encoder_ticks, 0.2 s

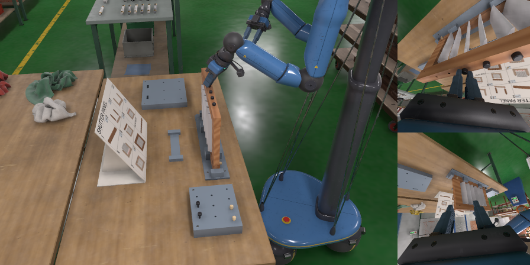R joints 21 -7 127 51 -111 -67, 402 -164 341, 25 69 -68, -94 34 0, 45. L joints 7 -3 123 11 -93 -20, 493 224 300, 47 -14 -87, 28 96 0, 12. Torso joints 845. Base. Camera 121 1463 982, 26 -77 -59, -95 -31 -2
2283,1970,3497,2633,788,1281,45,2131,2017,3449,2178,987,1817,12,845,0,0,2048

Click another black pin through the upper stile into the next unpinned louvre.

2282,1971,3496,2633,788,1283,45,2131,2015,3439,2178,995,1816,0,845,0,0,2048
